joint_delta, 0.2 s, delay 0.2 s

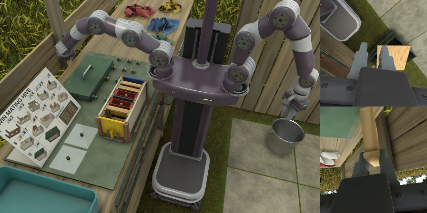R joints 86 57 7 71 -69 40 -66, -38 -785 212, -58 -41 -71, 56 -83 1, 23. L joints 72 -4 29 123 -1 32 57, 137 436 270, -1 1 -100, 78 63 0, 24. Torso joints 872. Base. Camera 1061 58 1151, -67 -16 -73, -26 96 3

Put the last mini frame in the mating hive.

R429248631756313451701477 L500499500501501501500500 B500500500
